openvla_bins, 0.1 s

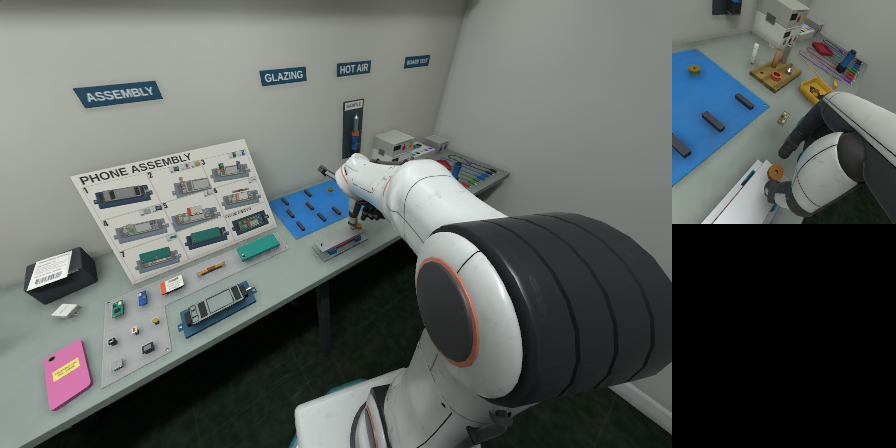R 79 -13 803, -16 66 73, 64 -50 59, 20, tips 21 38 177, 21 95 178, 9 62 105, -14 57 94, -30 55 84. Camera 580, 0 -76 -65

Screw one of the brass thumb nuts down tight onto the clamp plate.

127 128 127 128 122 125 33 128 129 128 128 127 128 128 128 128 128 128 128 128 128 128
